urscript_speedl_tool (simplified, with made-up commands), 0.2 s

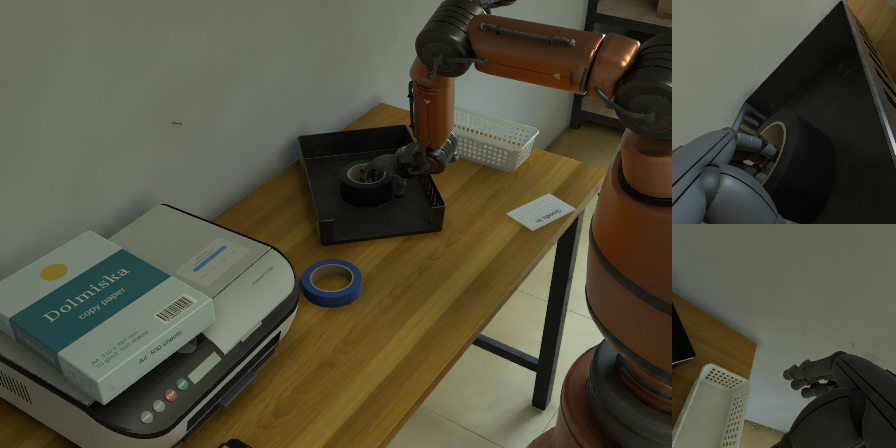R 274 669 1587, 0 100 0, -47 0 88, 81, tips 13 -10 103, 18 89 104, 3 90 105, -11 90 102. L 73 932 1431, -15 97 16, 66 22 -72, 60, tips 13 -3 104, 17 -75 105, 4 -75 106, -10 -75 103. Camera 962, -2 58 81, 100 3 0

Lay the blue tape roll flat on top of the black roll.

right: speedl(in_tool([0.000, 0.000, 0.000, 0.00, 0.00, 0.00]), a=5)
right: rq_move(0)
right: set_thumb([0.000, 0.000, 0.000])
right: set_index([0.000, 0.000, 0.000])
right: set_middle([0.000, 0.000, 0.000])
right: set_ring([0.000, 0.000, 0.000])
left: speedl(in_tool([0.000, -0.004, -0.013, 0.00, 0.00, 0.00]), a=5)
left: rq_move(63)
left: set_thumb([0.000, 0.000, 0.000])
left: set_index([0.000, 0.000, 0.000])
left: set_middle([0.000, 0.000, 0.000])
left: set_ring([0.000, 0.000, 0.000])
